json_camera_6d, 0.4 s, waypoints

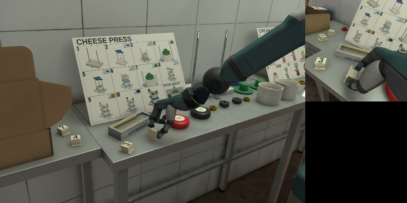R 10 92 786, -39 92 8, -65 -34 68, 11, tips 15 28 124, 15 64 125, 6 44 67. Base. Camera 430, 5 -91 -40
{"arm": {"position": [0.010, 0.092, 0.786], "rotation": [-0.650, -0.209, -0.730, -0.653, -0.338, 0.678], "gripper": 0.011, "thumb": [0.015, 0.028, 0.124], "index": [0.015, 0.064, 0.125], "middle": [0.006, 0.044, 0.067]}, "base": [0.000, 0.000, 0.000]}

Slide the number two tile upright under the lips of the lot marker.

{"arm": {"position": [0.008, 0.084, 0.789], "rotation": [-0.558, 0.064, -0.827, -0.807, -0.274, 0.524], "gripper": 0.000, "thumb": [0.016, 0.032, 0.123], "index": [0.015, 0.060, 0.124], "middle": [0.006, 0.044, 0.067]}, "base": [0.000, 0.000, 0.000]}
